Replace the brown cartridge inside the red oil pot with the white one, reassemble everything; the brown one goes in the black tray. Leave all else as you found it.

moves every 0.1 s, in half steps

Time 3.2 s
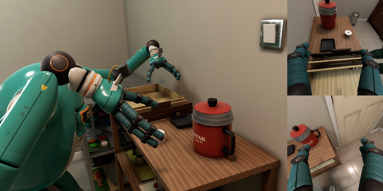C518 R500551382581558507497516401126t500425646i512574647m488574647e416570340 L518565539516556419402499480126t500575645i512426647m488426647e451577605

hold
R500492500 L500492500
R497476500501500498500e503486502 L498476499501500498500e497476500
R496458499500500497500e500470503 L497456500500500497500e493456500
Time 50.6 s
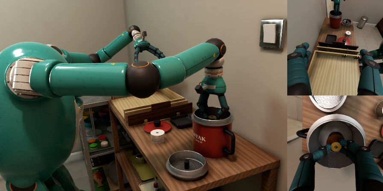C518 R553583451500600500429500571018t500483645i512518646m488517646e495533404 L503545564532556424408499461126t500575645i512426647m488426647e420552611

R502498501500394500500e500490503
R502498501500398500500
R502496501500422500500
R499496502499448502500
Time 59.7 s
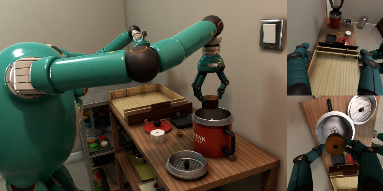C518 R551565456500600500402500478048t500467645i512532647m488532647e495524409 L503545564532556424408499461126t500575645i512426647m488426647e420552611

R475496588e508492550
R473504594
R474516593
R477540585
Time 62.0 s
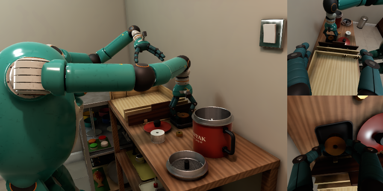C518 R535604510500600501402500478051t500465645i512533647m488533647e493542448 L503545564532556424408499461126t500575645i512426647m488426647e420552611

R498474496t500497500i500504500m500504500
R491458488t500495500i500506500m500506500
R469462465
R448478439
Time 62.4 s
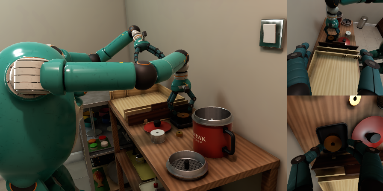C518 R532597507500600501402500478060t500461645i512538647m488538647e495539441 L503545564532556424408499461126t500575645i512426647m488426647e420552611

R437490427
R436494425
R436496425
R436496425e492498410
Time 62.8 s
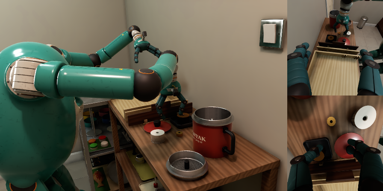C518 R519595490501600501402501478062t500460645i512539647m488539647e496541419 L503545564532556424408499461126t500575645i512426647m488426647e420552611

R436496425
R438496429
R451498445499500502500
R466498462
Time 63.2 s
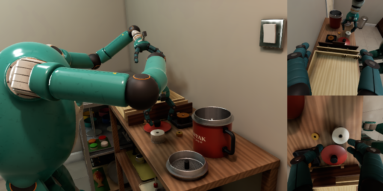C518 R506594476501600501402501478062t500460645i512540647m488539647e493541402 L503545564532556424408499461126t500575645i512426647m488426647e420552611

R481500481
R495500494
hold
hold
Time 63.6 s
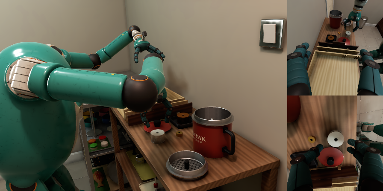C518 R504594473500600500402500478062t500460645i512540647m488539647e492540399 L503545564532556424408499461126t500575645i512426647m488426647e420552611

hold
hold
hold
R500518497
R498536496
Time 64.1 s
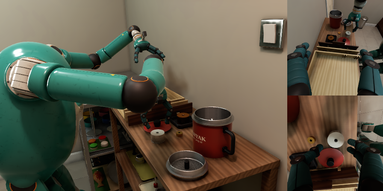C518 R504596473500600500402500478062t500460645i512540647m488539647e492541399 L503545564532556424408499461126t500575645i512426647m488426647e420552611

R500542497
R500538500
R500532500
R498524499
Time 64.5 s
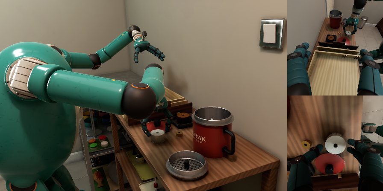C518 R503604473500600500402500478062t500460645i512540647m488539647e491545399 L503545564532556424408499461126t500575645i512426647m488426647e420552611

R500512500
R500504500
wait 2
Rt500504500i500496500m500496500
Rt500505500i500495500m500495500
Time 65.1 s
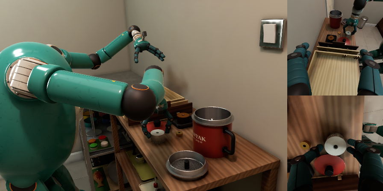C518 R503605473500600500402500478060t500461645i512538647m488538647e491546399 L503545564532556424408499461126t500575645i512426647m488426647e420552611

Rt500505500i500495500m500495500
Rt500505500i500495500m500495500
Rt500505500i500495500m500495500
Rt500505500i500495500m500495500
Rt500499500i500499500m500500499
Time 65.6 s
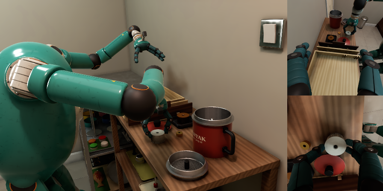C518 R503605473500600500402500478050t500466646i512533647m488533647e491546398 L503545564532556424408499461126t500575645i512426647m488426647e420552611

Rt500504499i500497499m500497499
Rt500508498i500495499m500494499
Rt500512498i500493499m500492499
R500496500t500511498i500493499
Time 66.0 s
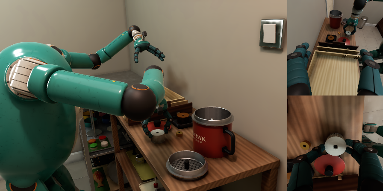C518 R503605473500600500402500478048t500467645i512532647m488533646e491546398 L503545564532556424408499461126t500575645i512426647m488426647e420552611

R500480500i500492499m500492499
R503460500m500491499
R516440495
R531424485
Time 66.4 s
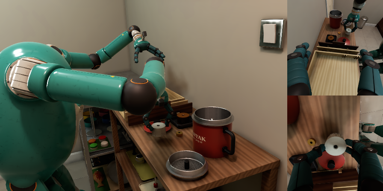C518 R506595472500600500402500478048t500467645i512532647m488533647e492542398 L503545564532556424408499461126t500575645i512426647m488426647e420552611

R545418479
R555422473
R560424472
R560424472
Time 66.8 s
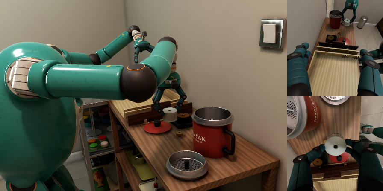C518 R518578466500600501402500478048t500467645i512532647m488533647e492533397 L503545564532556424408499461126t500575645i512426647m488426647e420552611

R563428472
R567436470
R576456464
R584478460e504478515
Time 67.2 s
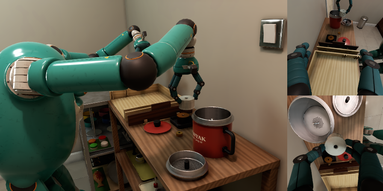C518 R534566459500600500402500478048t500467645i512532647m488533647e493526399 L503545564532556424408499461126t500575645i512426647m488426647e420552611

R587494459
R586500461
R570506469
R548504478
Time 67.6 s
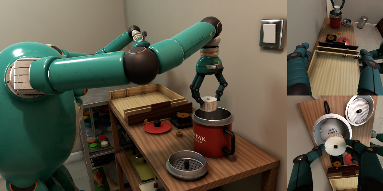C518 R551566452500600501402500478048t500467645i512532647m488533647e494524404 L503545564532556424408499461126t500575645i512426647m488426647e420552611

R525502489
hold
hold
hold
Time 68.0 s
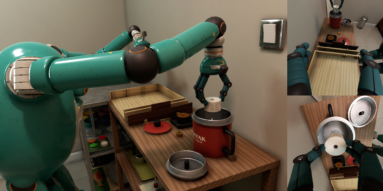C518 R553566451500600500402500478048t500467645i512532647m488533647e495524406 L503545564532556424408499461126t500575645i512426647m488426647e420552611

hold
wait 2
R500516500
R501530498
R501534498
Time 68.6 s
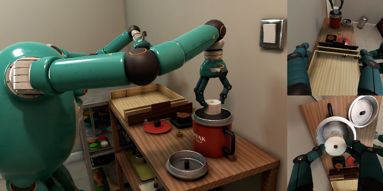C518 R553570451500600500402500478048t500467645i512532647m488533647e495525406 L503545564532556424408499461126t500575645i512426647m488426647e420552611

R500526500
R500522500
R500520500
R500522500
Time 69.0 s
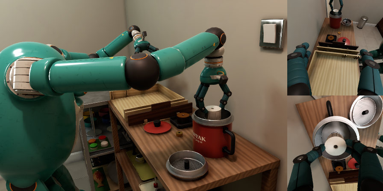C518 R553575451500600500402500478048t500467645i512532647m488533647e495528405 L503545564532556424408499461126t500575645i512426647m488426647e420552611

R500524500
R500532500
R500538500
R500538500
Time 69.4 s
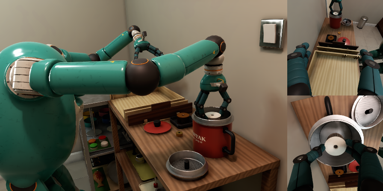C518 R553582451500600500402500478048t500467645i512532647m488533647e494532404 L503545564532556424408499461126t500575645i512426647m488426647e420552611

R500532500
R500524500
R500518500
hold
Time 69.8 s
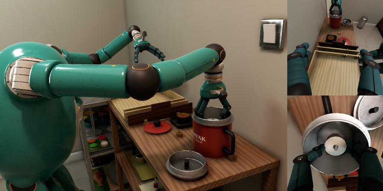C518 R553587451500600500402500478048t500467645i512532647m488533647e494535404 L503545564532556424408499461126t500575645i512426647m488426647e420552611

R500502500
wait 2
Rt500505499i500496499m500496499
R500500500t500501500i500499500m500499500
R500498500t500498500i500502500m500502500
R500494500t500497500i500503500m500503500
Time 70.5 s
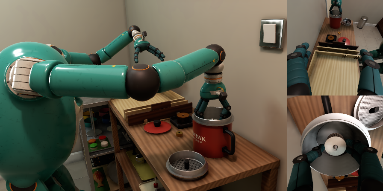C518 R553587451500600500402500478050t500466646i512533647m488534647e494535404 L503545564532556424408499461126t500575645i512426647m488426647e420552611

R500476500
R499454502
R491432508500502500500e502460504
R480422520i500501500
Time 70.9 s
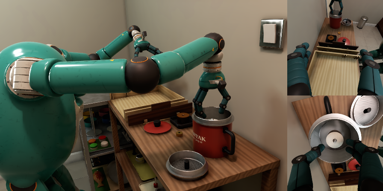C518 R552576452501600500402501479054t500464645i512535647m488536647e494530404 L503545564532556424408499461126t500575645i512426647m488426647e420552611

R458446546499504502500
R439482569499506502500
R430508578500508500500
R434522573500508500500
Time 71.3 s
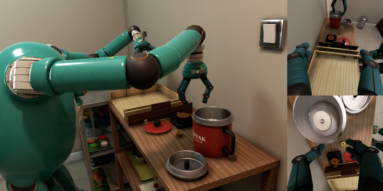C518 R538573466501600500401501484055t500464645i512536647m488536647e495528406 L503545564532556424408499461126t500575645i512426647m488426647e420552611

R449554557
R462584542502504501500
R470600535e500546507
R472594532500502500500
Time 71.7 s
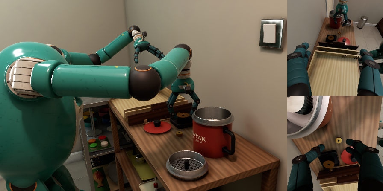C518 R530590475500600500401500486055t500464645i512536647m488536647e495536409 L503545564532556424408499461126t500575645i512426647m488426647e420552611

R477574525500502500500
R483554520
R492528511
R498510503
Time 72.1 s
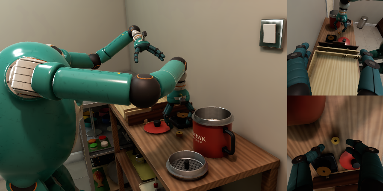C518 R526600479500600500401500487055t500464645i512536647m488536647e495543411 L503545564532556424408499461126t500575645i512426647m488426647e420552611

hold
hold
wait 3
R501516498t500508500i500491500m500491500
R501532498t500502500i500498500m500498500
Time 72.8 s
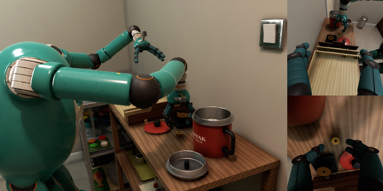C518 R527601479500600500401500487053t500465645i512535647m488535647e495543411 L503545564532556424408499461126t500575645i512426647m488426647e420552611

R501536498t500506499i500495499m500496499
R503530500t500505500i500495500m500495500
R500526500
R499522502t500504500i500495500
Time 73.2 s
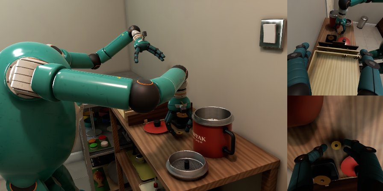C518 R527608479500600500401500487040t500472645i512528647m488529647e494547411 L503545564532556424408499461126t500575645i512426647m488426647e420552611

R500512500t500501500i500499500m500499500
Rt500505499i500496499m500496499
Rt500501500i500498500m500498500
Rt500505499i500496499m500496499
Rt500502500i500497500m500497500
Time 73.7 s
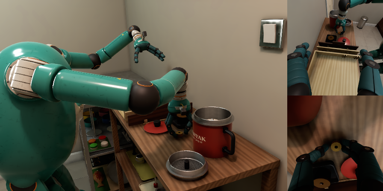C518 R527610479500600500401500487032t500475645i512524646m488525646e494548411 L503545564532556424408499461126t500575645i512426647m488426647e420552611

Rt500504500i500496500m500496500
Rt500503501i500496501m500496501
Rt500503501i500496501m500496501
Rt500504500i500496500m500495500
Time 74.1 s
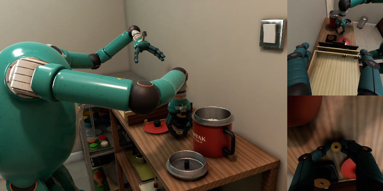C518 R527610479500600500401500487024t500479645i512520647m488521647e494548411 L503545564532556424408499461126t500575645i512426647m488426647e420552611

Rt500505500i500494500m500494500
Rt500501500i500494500m500494500
Rt500503499i500497499m500497499
Rt500511496i500493497m500492497
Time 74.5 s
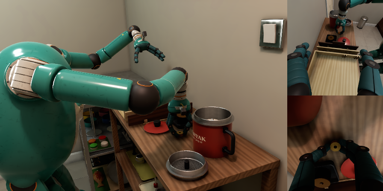C518 R527610479500600500401500487021t500479646i512517647m488518648e494548411 L503545564532556424408499461126t500575645i512426647m488426647e420552611

Rt500519492i500488495m500488495
R500496500t500521491i500487494m500486494
R500480500i500485494m500485494
R501458498
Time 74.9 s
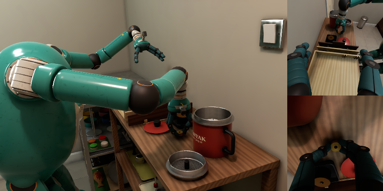C518 R527608479500600500401500487018t500482645i512517646m488517647e494547411 L503545564532556424408499461126t500575645i512426647m488426647e420552611

R508434493
R515416483500498500500
R523406475
R527406470500496500500
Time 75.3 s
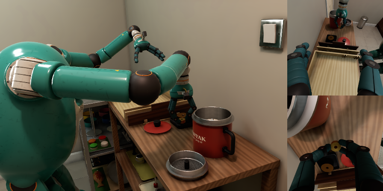C518 R530591475500600500401500486018t500482645i512516646m488517647e495538409 L503545564532556424408499461126t500575645i512426647m488426647e420552611

R528406468500494500500
R530410465499494502500
R542430454499494502500e499456492
R553456442500492500500e497466488
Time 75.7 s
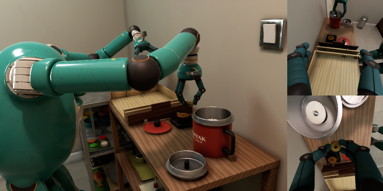C518 R538573467500600500402500481018t500482645i512516646m488517647e495528407 L503545564532556424408499461126t500575645i512426647m488426647e420552611

R562480432500492500500
R564496430500490500500
R554504440500492500500
R538504458498494499500
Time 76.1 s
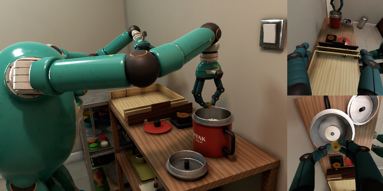C518 R551571453499600500403499475018t500482645i512516646m488517647e495526406 L503545564532556424408499461126t500575645i512426647m488426647e420552611

R518500479
R505500494
hold
hold
hold
